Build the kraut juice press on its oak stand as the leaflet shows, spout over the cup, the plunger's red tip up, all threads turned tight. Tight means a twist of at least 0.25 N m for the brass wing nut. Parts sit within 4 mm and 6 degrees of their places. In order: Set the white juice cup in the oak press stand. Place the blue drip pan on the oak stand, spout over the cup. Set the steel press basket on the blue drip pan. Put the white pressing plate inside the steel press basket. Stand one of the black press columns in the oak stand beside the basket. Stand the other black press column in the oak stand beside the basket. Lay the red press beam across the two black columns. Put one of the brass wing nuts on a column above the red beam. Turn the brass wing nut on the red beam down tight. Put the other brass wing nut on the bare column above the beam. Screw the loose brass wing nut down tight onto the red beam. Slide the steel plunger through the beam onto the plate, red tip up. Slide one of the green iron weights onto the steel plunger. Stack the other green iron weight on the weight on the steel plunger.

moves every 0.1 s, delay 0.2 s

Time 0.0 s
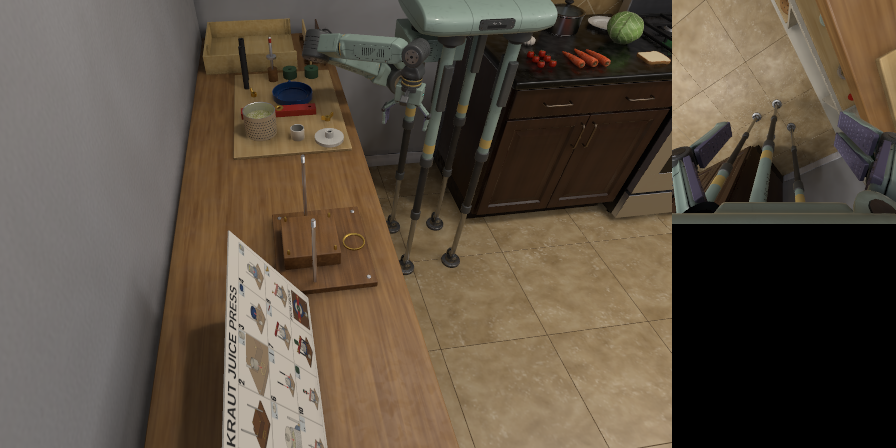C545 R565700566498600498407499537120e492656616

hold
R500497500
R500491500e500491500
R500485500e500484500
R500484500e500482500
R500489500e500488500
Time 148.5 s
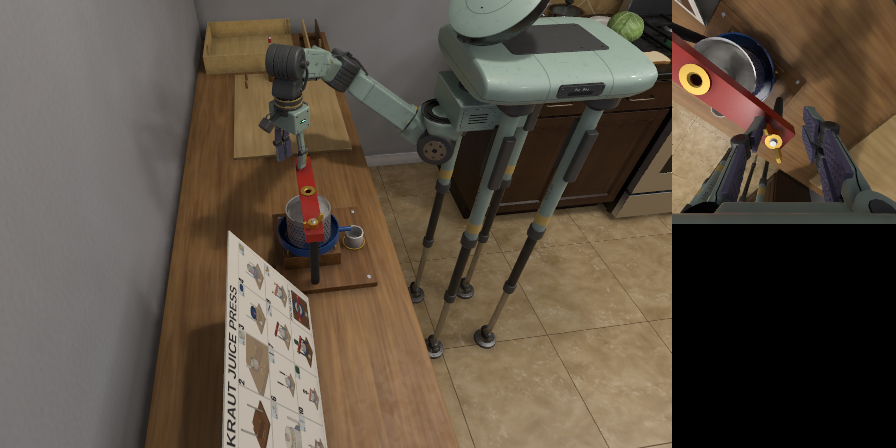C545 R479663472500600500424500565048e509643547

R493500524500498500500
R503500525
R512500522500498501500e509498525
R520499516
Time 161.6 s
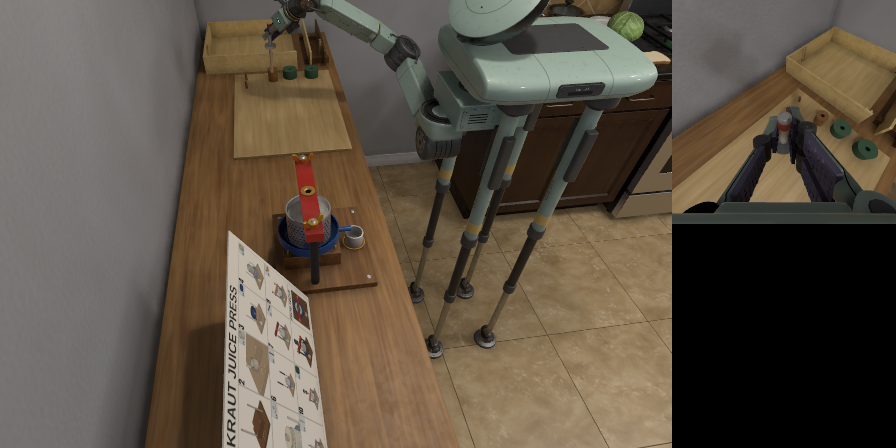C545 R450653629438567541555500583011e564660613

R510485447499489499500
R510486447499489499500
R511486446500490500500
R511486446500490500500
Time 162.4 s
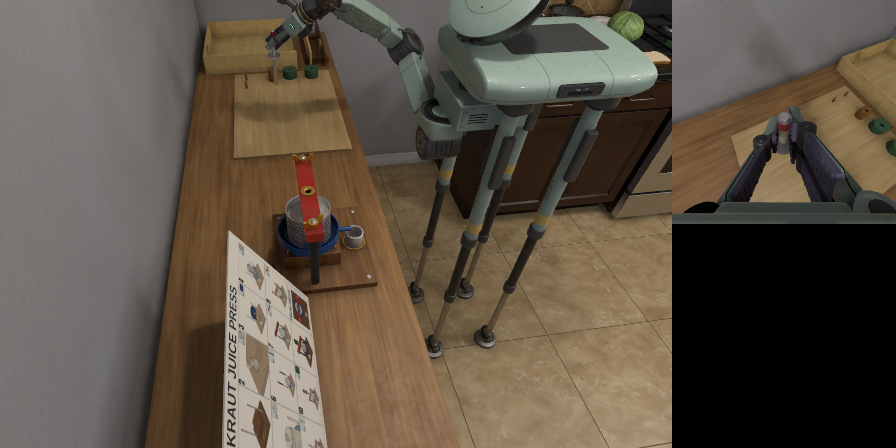C545 R458642585429567522529499596011e564654610

R511488451500490500500e475502492
R507493469500494500500e479505495
hold
hold
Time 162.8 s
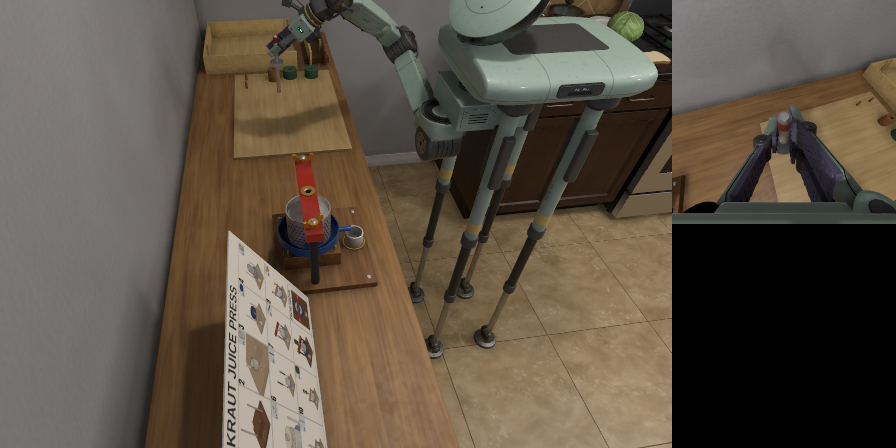C545 R463636563426567511514500599011e557651607

R500499501
R501498496500499500500
R505494477500495500500
R510490458500492500500
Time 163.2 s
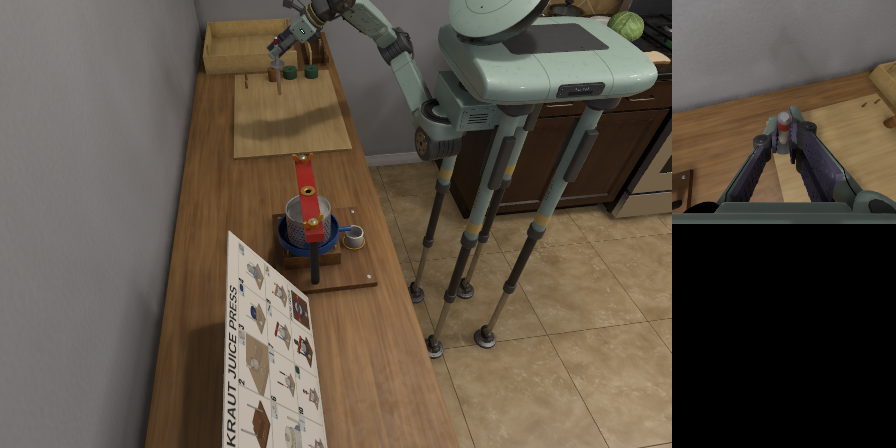C545 R463636560426567510513500599011e555652607

R512489447500490500500
R512489446500490500500
R512489448500489500500
R513489448500489500500
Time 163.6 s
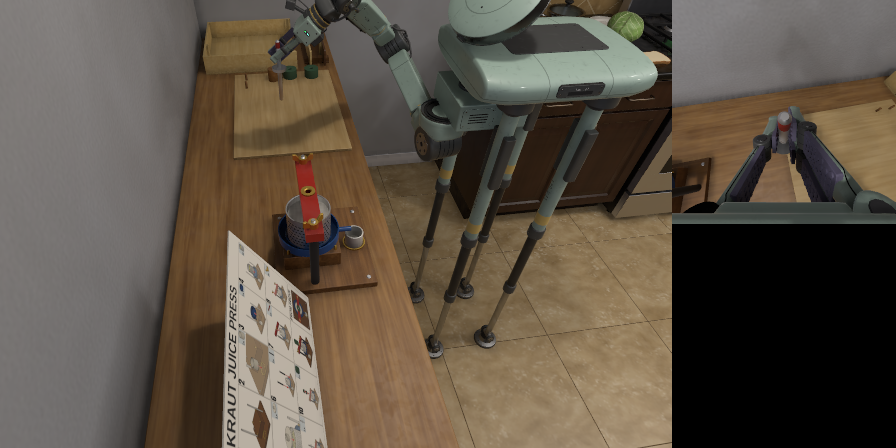C545 R466633544426567502502500600011e551648602

R513490447499489500500e482488480
R513491446499489500500e473494477
R513491447500489501500e469497474
R513492447500489501500e475493473
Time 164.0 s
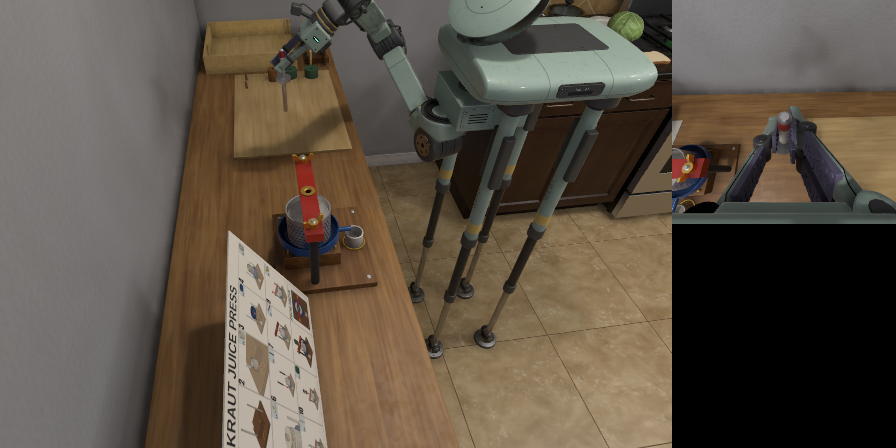C545 R472628521426567490486500599011e544641594

R514493446500489500500e474493470
R514493447500489500500e472496467
R513495447500489500500e475496466
R513496446499489500500e474499462
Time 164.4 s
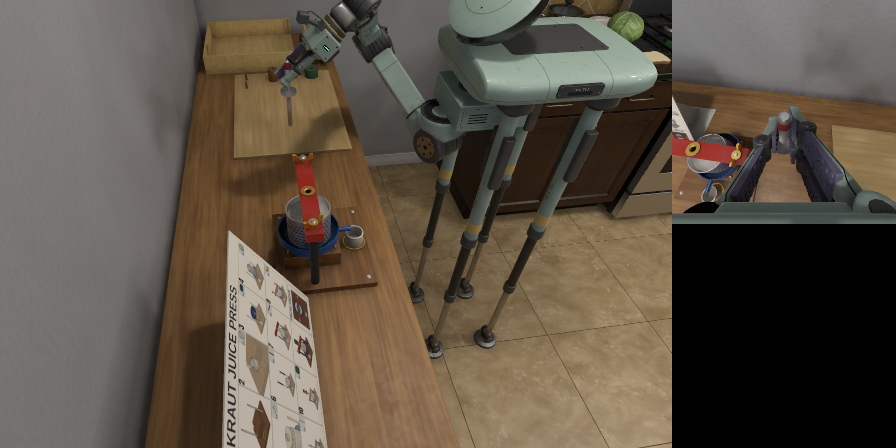C545 R477625498429567478470499595011e532638582

R514496446499489500500e477499462
R514499446500489501500e478501460
R514501446500489501500e479503459
R514505449500489500500e483504463
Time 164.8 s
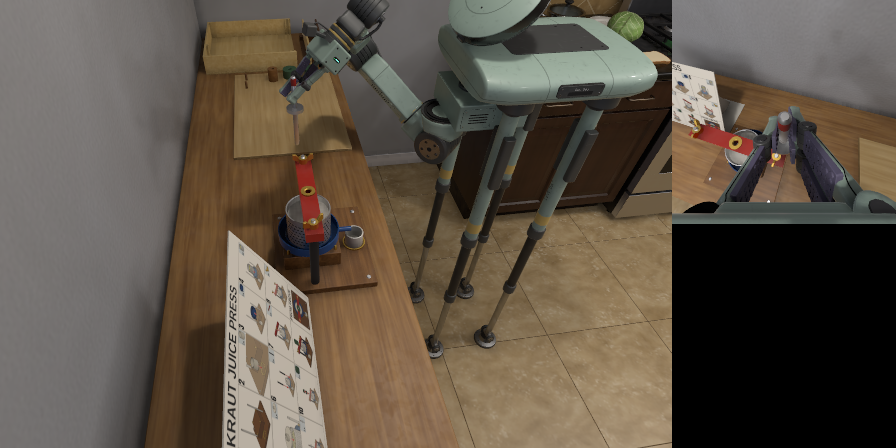C545 R483623474434567467455500589011e521637566

R512509455500490500500e482510466
R510513463499492500500e483514471
R506514476499495500500
R503512489500497500500
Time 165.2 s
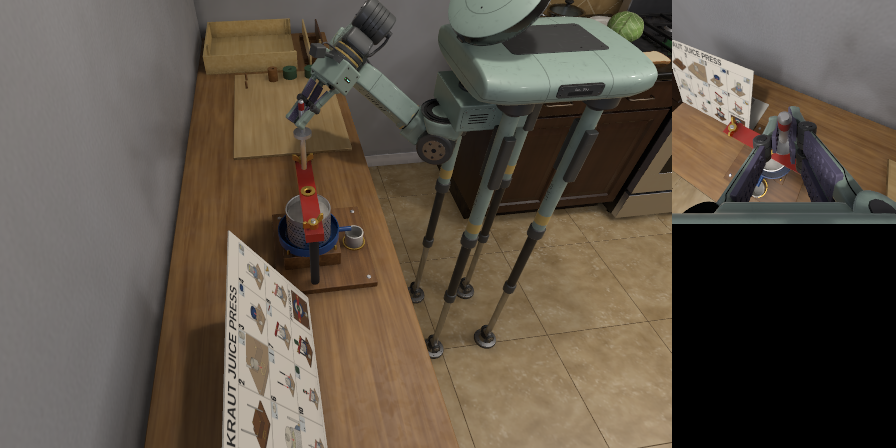C545 R488625452439567457441499581011e512639549

R501508497
R500505500
hold
hold
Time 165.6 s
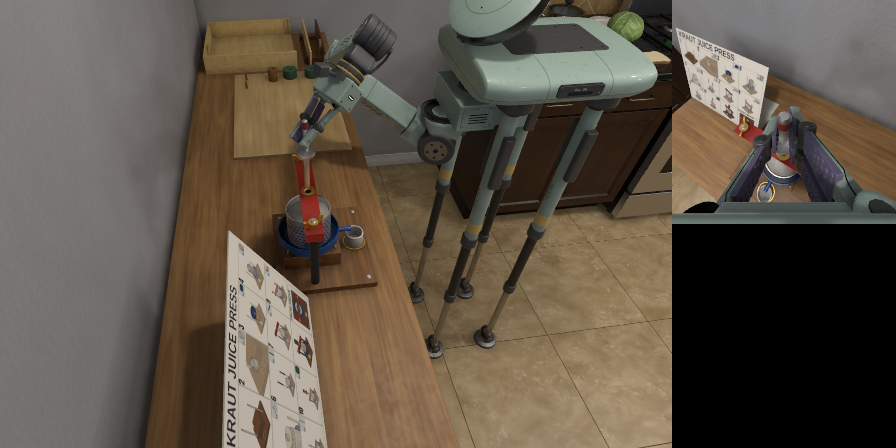C545 R490631445442567454437499578011e509643545

hold
hold
R500500500
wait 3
R501501501
R502502501
R501504501500500501500
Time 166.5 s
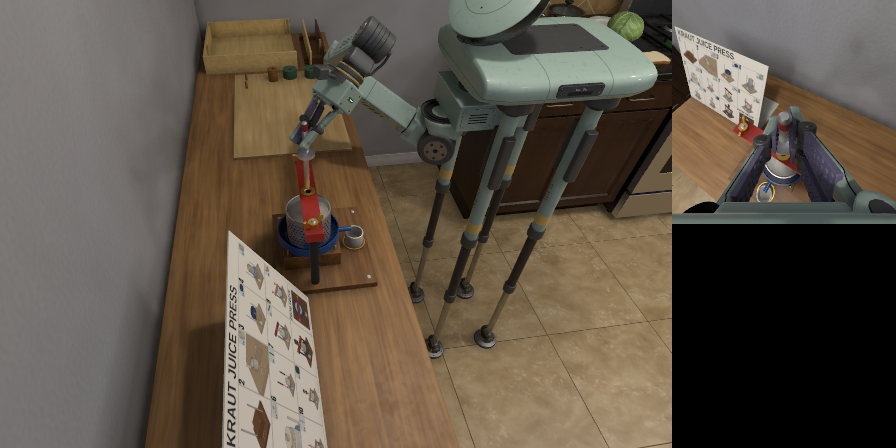C545 R490632445442567454437499578011e509643545

R500506501
R500509501
R501513500
R501522500
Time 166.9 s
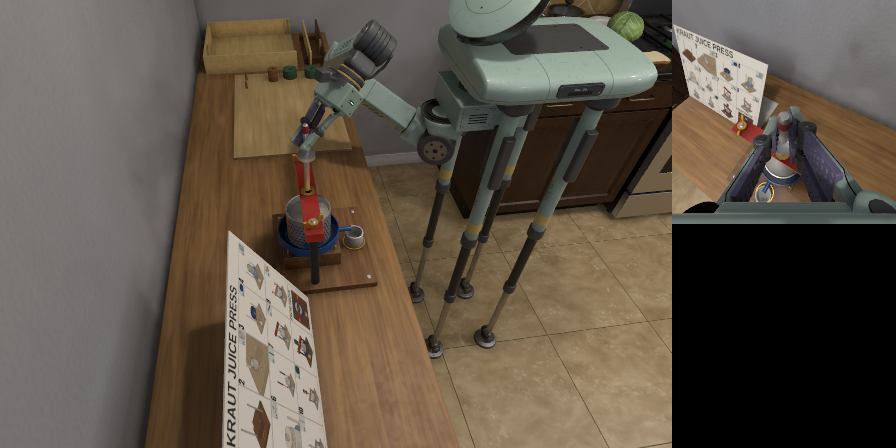C545 R490633445441566454437499578011e509644546

R500531500
R500531500e492518506
R500525500
R501518500
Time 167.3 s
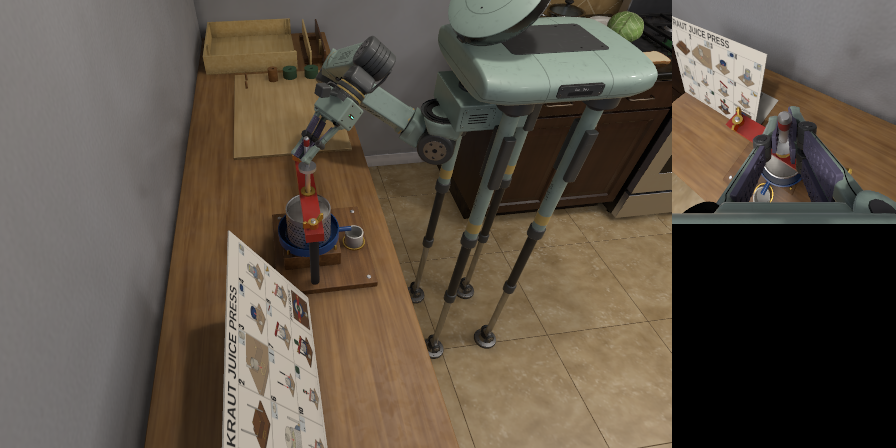C545 R490643445441566454437499578011e507648549

R500511500
R500505500
hold
hold
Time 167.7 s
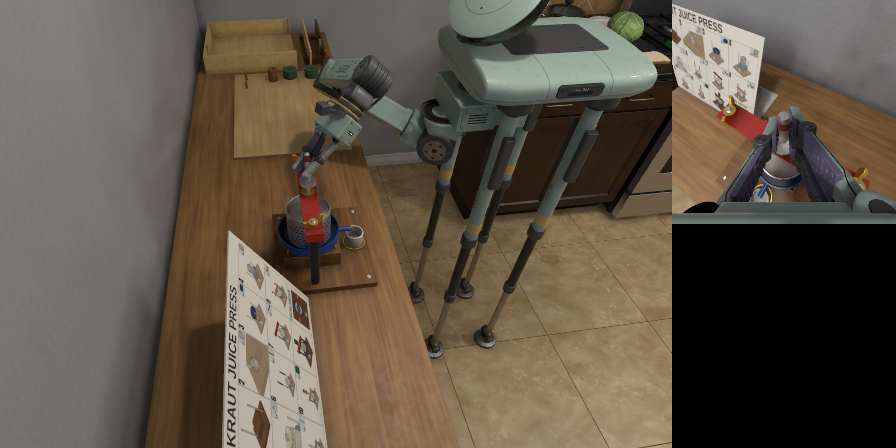C545 R490652445441566454437499578011e505653551

R501500500500500500523
hold
R500500500
hold
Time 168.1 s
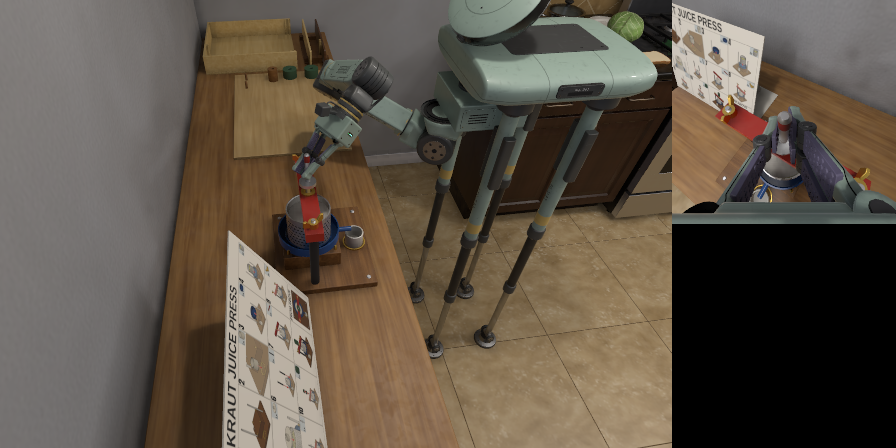C545 R490652445441566454437499578015e505653551

hold
hold
hold
hold
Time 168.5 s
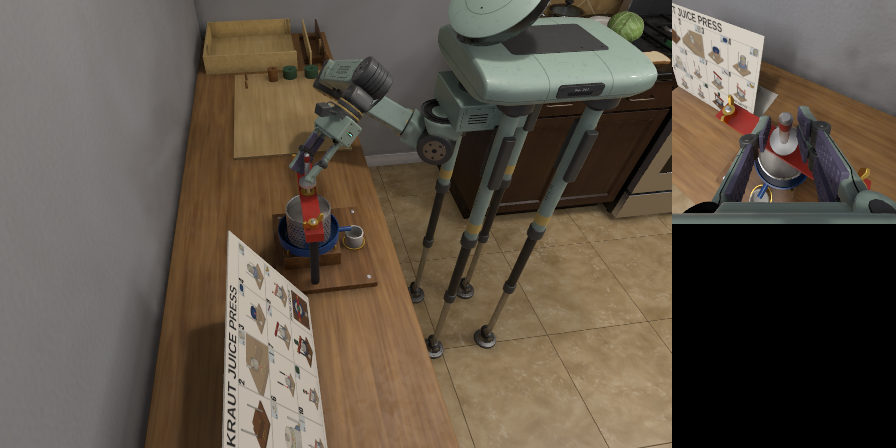C545 R490652445441566454437499578034e505653551

R507492506
R515483513
R518479515
R517481515
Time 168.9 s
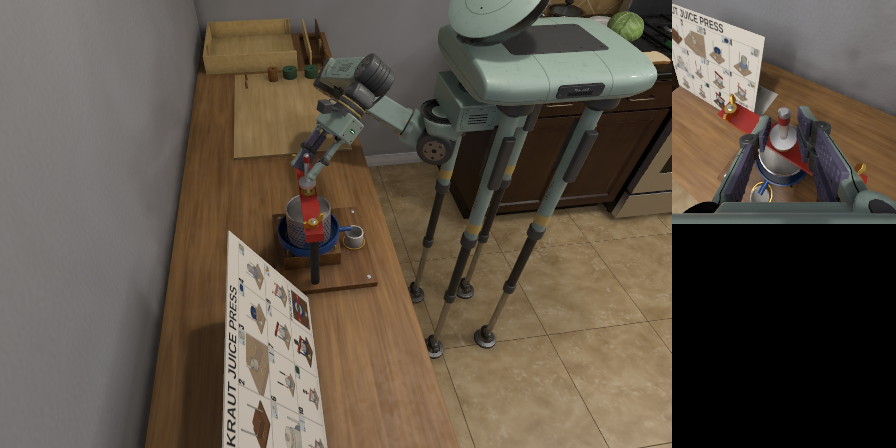C545 R492650447441566453437499578034e505653551

R512488517500502499500
R507495522501504499500
R503502534501506500500e504505521
R501507546500508500500e505512531
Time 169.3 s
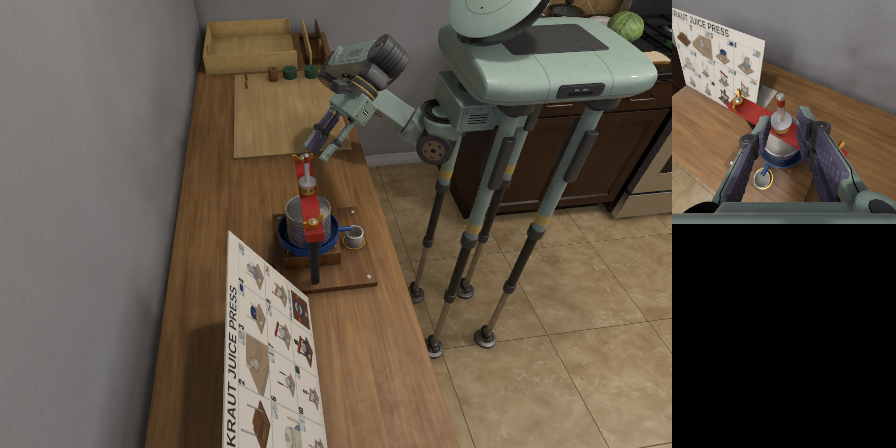C545 R498643454441566455439499579034e508649554

R499510554500510499500e515508543
R498511555501511499540e524503549
R498512555501512499540e531502552
R498513554500511499540e532506548
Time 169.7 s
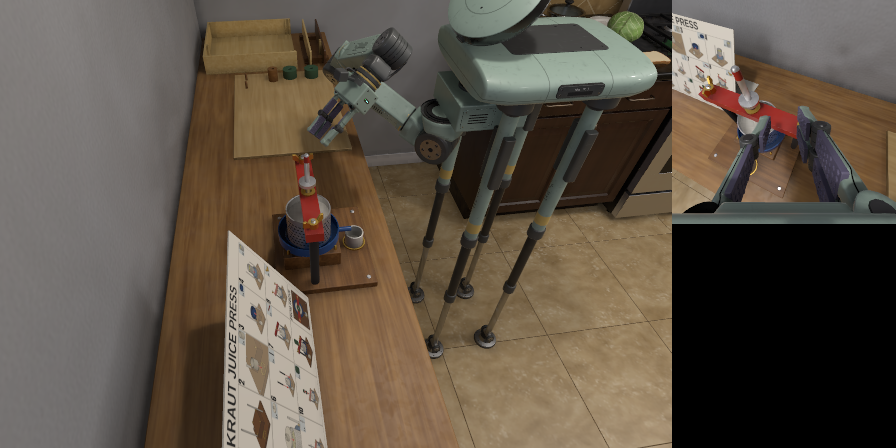C545 R499646474436567462449499586034e512652568

R498514555501511499539e537508548
R498513555501511499500e542508546
R498513554501511499500e549507544
R497513554500511499500e547512539
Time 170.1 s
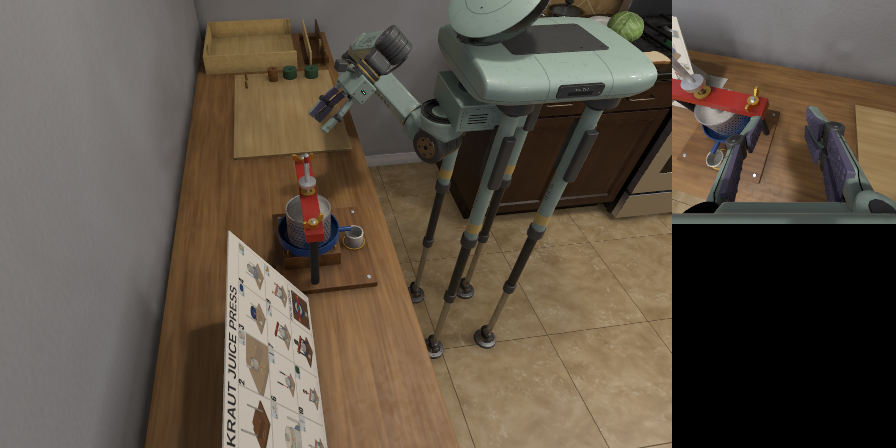C545 R498652501430567475466499594064e531656594

R497513553500511499500e549514534
R497514554501512499500e549516531
R498514554501511499500e553515526
R497513554500511499500e548519522
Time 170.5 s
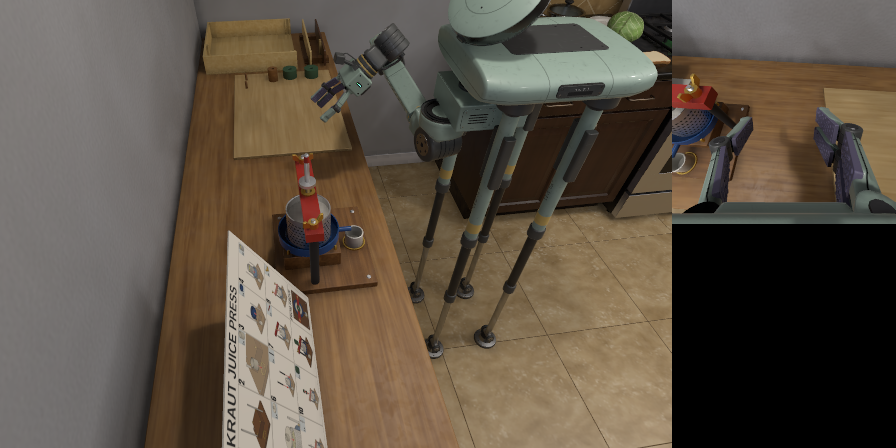C545 R498658522428568486480500598078e548660607

R497513554500511500500e538526517
R497514554500512500500e534527513
R497514554500512499500e544518510
R498513554501511499500e544515507
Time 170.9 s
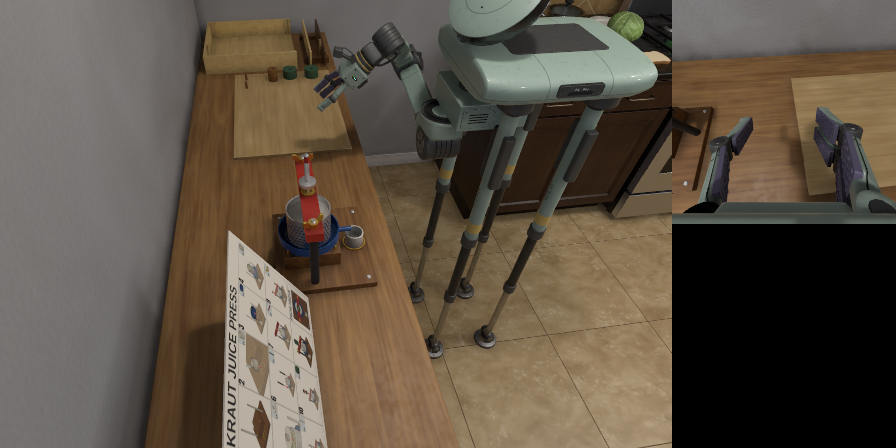C545 R497664549427568499499500600078e572673618

R498513554501511499500e535519505
R497514553500511499500
R496515554500512500500
R497514553500511500500
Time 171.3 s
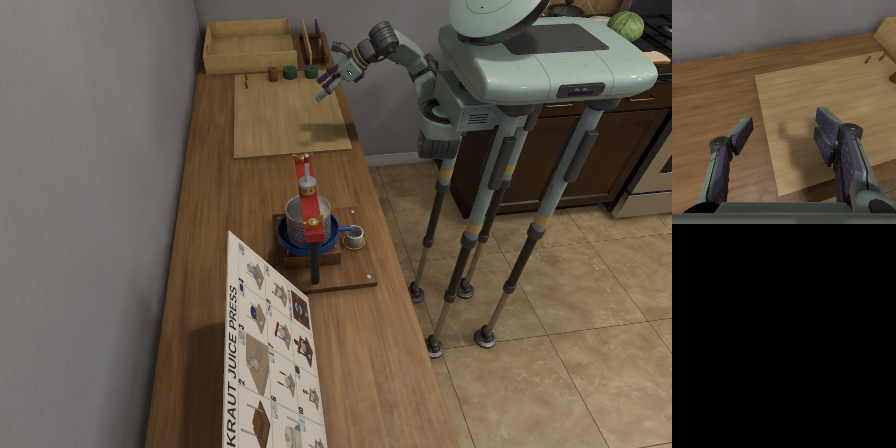C545 R496670572429569511515500599078e588682620

R498513553501511499500
R497514554501512499500
R497514553500512500500
R497514552500511500500
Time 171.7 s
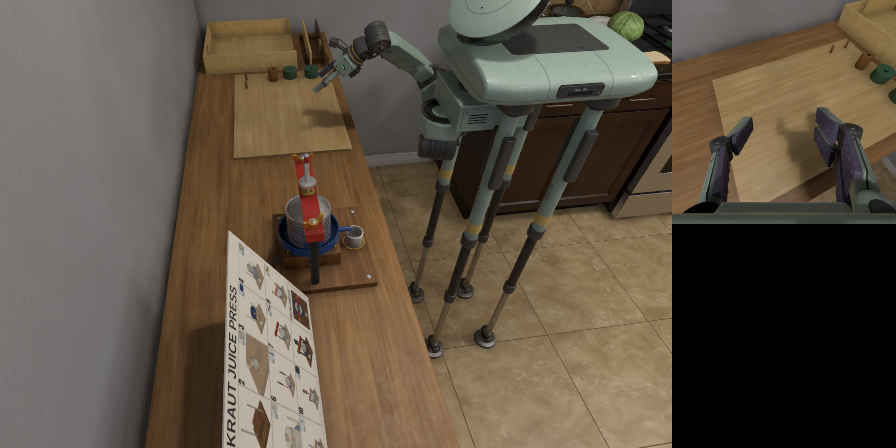C545 R495677596432570523532500595078e596690620

R497514553500511500500
R496514554500511500500
R496514553501511500500
R496514553501511500500
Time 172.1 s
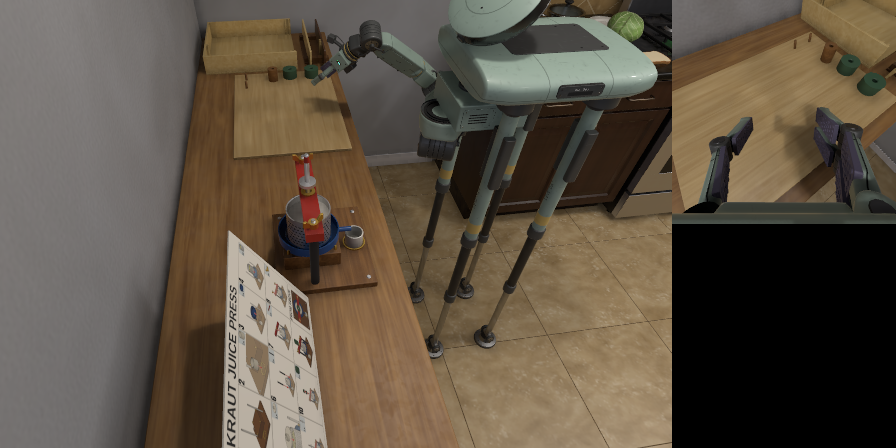C545 R494682617436570531545501589078e600695619

R496515554500511500500
R496515554500512500500
R496514553500511500500
R496514552500511500500
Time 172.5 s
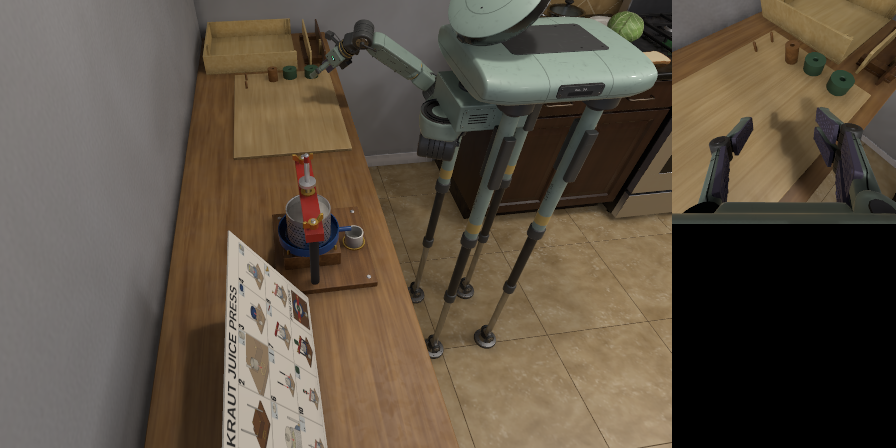C545 R493689640442571541559500581078e602698619

R495515551501511500500
R494515550501510500500
R494514546500509500500
R494512539500508500500
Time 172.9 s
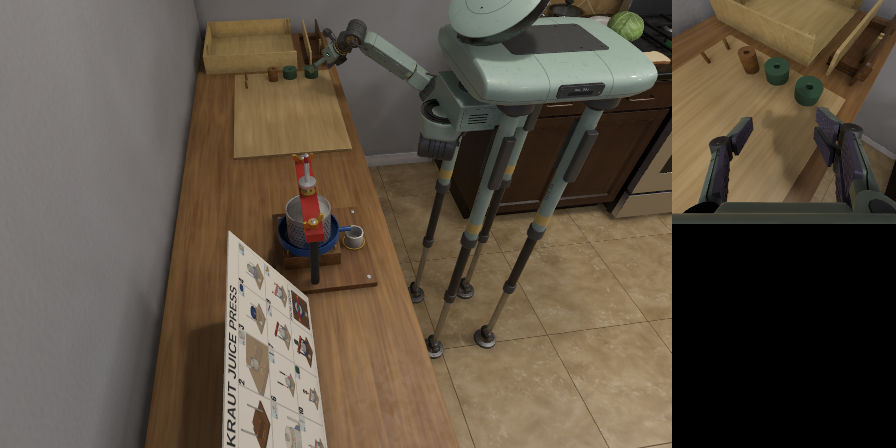C545 R492696663450571550571500571078e599699619

R495509527501506500500
R495506516
R495503508
R496503503
